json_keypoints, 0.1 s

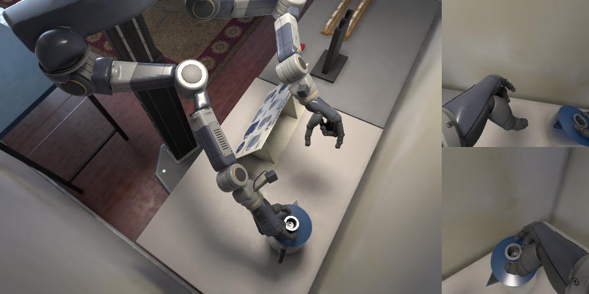R 700 9 181, 36 57 -74, 85 -53 1, 37, tips 15 11 125, 15 82 126, 6 44 74, -10 41 65, -21 39 59. L 605 226 282, 43 -47 -77, -74 -67 0, 47, tips 15 -4 125, 15 -89 126, 6 -43 74, -10 -41 66, -21 -39 59. Base. Camera 761 -195 1028, -42 22 -88, 63 77 -11
{"right": {"points": [656.8, -58.9, 270.2, 675.7, 24.2, 181.0, 723.9, -5.7, 181.4], "thumb": [14.7, 11.3, 124.5], "index": [15.0, 82.4, 125.6], "middle": [5.9, 43.6, 73.5], "ring": [-9.7, 40.5, 64.9], "little": [-21.2, 39.2, 58.6]}, "left": {"points": [552.7, 282.4, 374.1, 579.9, 203.2, 281.9, 629.3, 248.2, 282.0], "thumb": [14.9, -4.4, 124.8], "index": [15.0, -89.1, 125.8], "middle": [6.4, -43.1, 74.3], "ring": [-10.2, -40.5, 65.9], "little": [-21.2, -39.1, 59.4]}, "base": [0.0, 0.0, 0.000]}

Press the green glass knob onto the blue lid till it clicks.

{"right": {"points": [656.1, -60.5, 286.4, 672.6, 23.0, 197.2, 721.9, -5.8, 197.6], "thumb": [14.8, 11.1, 124.5], "index": [15.0, 82.5, 125.6], "middle": [5.7, 43.6, 73.8], "ring": [-9.7, 40.6, 65.1], "little": [-20.8, 39.3, 58.9]}, "left": {"points": [552.8, 282.4, 374.0, 580.1, 203.3, 281.8, 629.3, 248.2, 281.9], "thumb": [14.8, -4.5, 124.8], "index": [14.8, -90.1, 125.8], "middle": [6.5, -43.1, 73.6], "ring": [-10.2, -40.8, 65.1], "little": [-21.5, -38.9, 59.3]}, "base": [0.1, 0.0, 0.000]}
